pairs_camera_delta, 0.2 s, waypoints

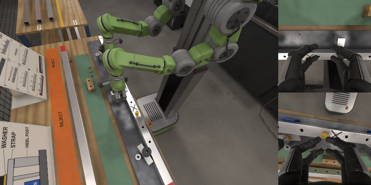R -191 -218 896, -8 56 83, 56 71 -42, 11, tips 19 -16 144, 18 10 143, -18 10 143, -18 -10 143. L -112 12 719, -8 56 83, -38 -78 49, 37, tips 18 27 146, 18 -26 146, -18 -26 146, -18 26 146. Base. Camera 752, 8 -56 -83

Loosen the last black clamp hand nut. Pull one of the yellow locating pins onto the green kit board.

R: position x=+0 y=+1 z=+0 grip=+17 thumb thumb_x=+0 thumb_y=-6 thumb_z=+3 index index_x=+0 index_y=+12 index_z=+4 middle middle_x=+0 middle_y=+12 middle_z=+4 ring ring_x=+0 ring_y=-12 ring_z=+4 | L: position x=-4 y=-33 z=+23 rotation rx=-1.7 ry=+13.5 rz=+19.5 grip=+3 thumb thumb_x=+0 thumb_y=+1 thumb_z=+0 index index_x=+0 index_y=-2 index_z=+0 middle middle_x=+0 middle_y=-2 middle_z=+0 ring ring_x=+0 ring_y=+2 ring_z=+0 | base forward=+0 left=+0 turn_left=+0.1
